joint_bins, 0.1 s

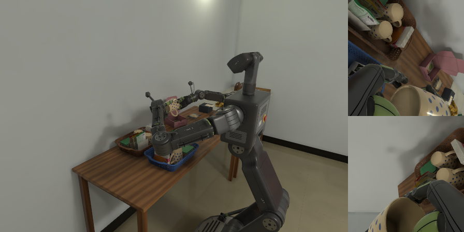R joints 60 50 -60 111 79 -31 110, 517 -31 358, 0 100 0, 86 0 -51, 77, tips 15 1 125, 23 96 127, 6 89 125, -10 42 56, -22 42 51. L joints 63 48 -56 107 93 -49 120, 513 43 356, 1 -100 -1, -58 -1 81, 91, tips 15 6 125, 24 -99 126, 6 -99 125, -10 -40 66, -21 -39 59. Torso joints 464. Base. Camera -289 1166 830, 52 -78 -36, -83 -56 2

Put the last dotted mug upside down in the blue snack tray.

128 128 128 128 128 128 128 163 128 128 128 128 128 128 128 128 128 128 128 128 128 128 128 128 128 128 128 128 128 128 218 128 128 128 128 128 128 128 128 128 128 128 128 128 128 128 128 128 128 128
